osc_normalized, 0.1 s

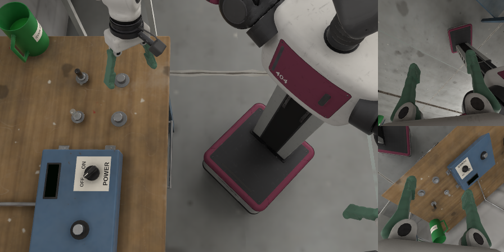R 354 -301 297, 29 20 -93, 95 -14 27, 100. L 271 287 367, 0 0 -100, 0 -100 0, 100. Camera 516 66 1050, -21 -23 -95, -71 70 -1

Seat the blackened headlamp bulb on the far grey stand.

[0.087, -0.110, -0.106, 0.077, 0.003, -0.317, -1.00, 0.000, 0.000, 0.000, 0.000, 0.000, 0.000, -1.00]
